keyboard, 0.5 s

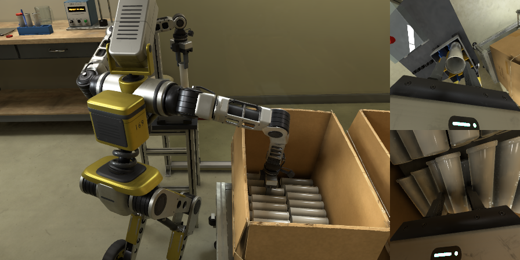R 286 998 1106, -7 99 13, -9 12 -99, 52. L -83 524 1501, 1 100 3, 68 2 -74, 41. Base. Camera 1483, -2 51 86, 100 4 0

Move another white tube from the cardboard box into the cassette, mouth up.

R> s2 x24 L> d3 f55 w2 x13
